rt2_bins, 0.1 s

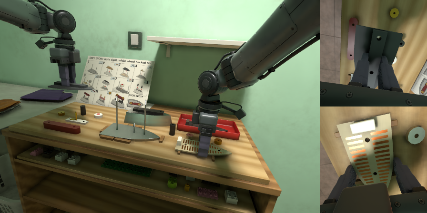R 300 -253 37, 0 0 -100, 100 1 0, 75. L 327 271 183, 0 0 -100, 100 2 0, 22. Base. Camera -204 -221 321, 92 22 -31, 25 -97 7

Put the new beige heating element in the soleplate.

0 128 128 128 127 130 128 79 128 128 128 128 128 128 255 128 128 128
